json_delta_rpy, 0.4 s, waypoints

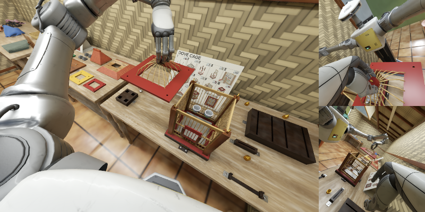R 513 -513 326, 6 34 -94, 16 93 34, 36, tips 13 15 134, 16 87 136, 7 47 80, -11 44 72. L 533 153 387, 0 0 -100, 87 49 0, 23, tips 16 -34 136, 26 -73 137, 7 -75 139, -11 -82 131. Base. Camera 129 22 584, 61 20 -77, 31 -95 0

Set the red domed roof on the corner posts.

{"right": {"position": {"x": -0.1, "y": -0.1, "z": 0.0}, "thumb": {"thumb_x": 0.5, "thumb_y": 0.0, "thumb_z": 0.0}, "middle": {"middle_x": -0.3, "middle_y": 0.0, "middle_z": 0.6}, "ring": {"ring_x": 0.0, "ring_y": -0.7, "ring_z": -0.5}}, "left": {"position": {"x": -32.9, "y": -134.6, "z": 42.5}, "rotation": {"roll": -0.2, "pitch": 0.0, "yaw": 0.0}, "grip": 0.08, "thumb": {"thumb_x": 4.7, "thumb_y": -22.2, "thumb_z": -7.0}, "index": {"index_x": -1.1, "index_y": 10.9, "index_z": -2.5}, "middle": {"middle_x": -0.1, "middle_y": 9.5, "middle_z": -2.8}, "ring": {"ring_x": 0.0, "ring_y": -0.7, "ring_z": 0.0}}, "base": {"forward": 0.3, "left": -0.1, "turn_left": 0.0}}
